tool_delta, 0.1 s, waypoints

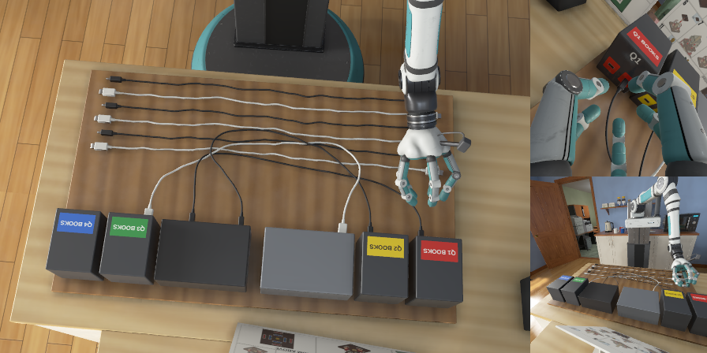R 346 1304 389, 12 53 -84, -97 26 2, 50, tips 0 -33 146, 32 -11 147, 20 27 147, -19 27 146, -32 -11 146. Base. Camera 1412, 0 95 31, 100 0 0

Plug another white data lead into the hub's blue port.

R494502462536480473501t500499501i500500500m500501500r500500500l500500500 B500500500
